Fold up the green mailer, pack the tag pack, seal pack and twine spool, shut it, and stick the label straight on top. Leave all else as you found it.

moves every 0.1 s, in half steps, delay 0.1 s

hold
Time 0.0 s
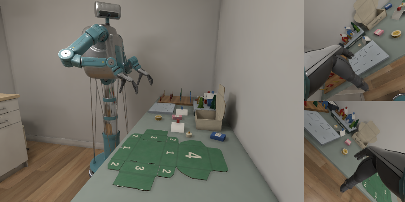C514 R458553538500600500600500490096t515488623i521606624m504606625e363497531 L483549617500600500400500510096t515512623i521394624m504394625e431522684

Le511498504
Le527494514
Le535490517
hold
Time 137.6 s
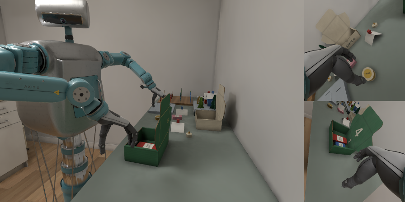C514 R471570377500600500584500554084t515497624i521597625m504596625e388508332 L513579542500600500405500530071t515496624i521410626m504410626e443496593

L492588501
L492594501
L496574501
L498550500
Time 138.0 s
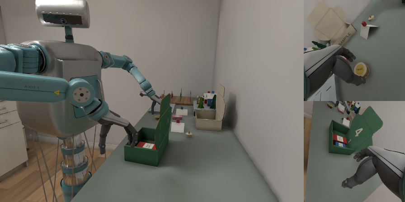C514 R471570377500600500584500554084t515497624i521597625m504596625e388508332 L512595543500600499405500530071t515496624i521410626m504410626e446503592

L500530500
hold
hold
L500500500
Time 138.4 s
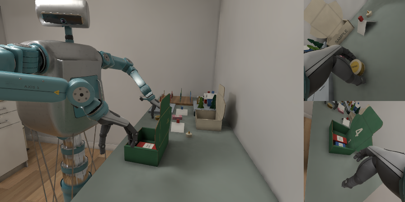C514 R471570377500600500584500554084t515497624i521597625m504596625e388508332 L511600543500600500405500530071t515496624i521410626m504410626e447508591

Lt500495500i500503500m500505500
hold
Li500503500m500505500
Lt500496500i500503500m500505500
Lt499496500i500503500m500505500
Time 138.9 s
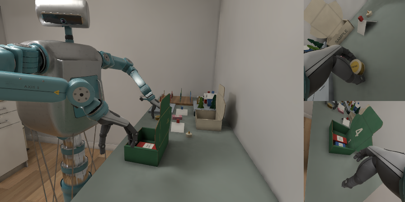C514 R471570377500600500584500554084t515497624i521597625m504596625e388508332 L511600543500600500405500530062t516492624i521413626m504415626e447508591

Lt499496500i500504500m500505500
Lt500496500i500504500m500505500
Lt500496500i500504500m500505500
Lt500496500i500504500m500506500
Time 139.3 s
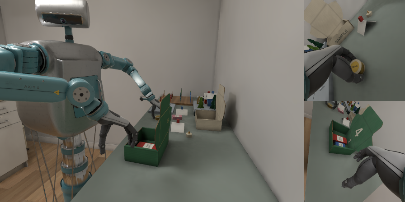C514 R471570377500600500584500554084t515497624i521597625m504596625e388508332 L511600543500600500405500530052t515487624i521418626m505421626e447508591

Lt500496500i500504500m500506500
Lt500496500i500505500m500506500
Lt500501500i500505500m500501500
Li500506500
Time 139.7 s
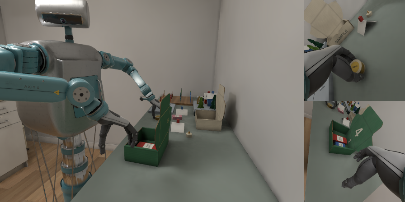C514 R471570377500600500584500554084t515497624i521597625m504596625e388508332 L512600543500600500405500530045t515484625i521423626m504426626e447508591

Li500506500
Li500506500
Lt500497499i500502499m500502499
Lt501491499i500503499m500503499
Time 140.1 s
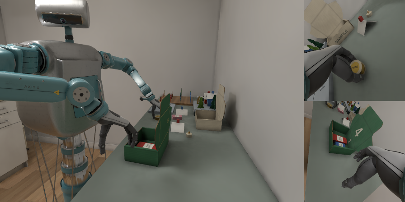C514 R471570377500600500584500554084t515497624i521597625m504596625e388508332 L511600543500600500405500530044t515487625i521428626m504426626e447508591

Lt501486498i500506498m500505498
Lt501487499i500508499m500504499
Lt501487499m500505499
hold
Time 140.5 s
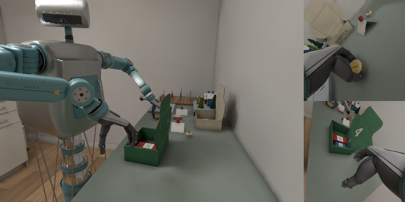C514 R471570377500600500584500554084t515497624i521597625m504596625e388508332 L511600543500600500405500530041t515484624i521428625m504427625e447508591

hold
Lt500492499i500506499m500504499
L500486500
L500464500
L500436500t500491499m500503499
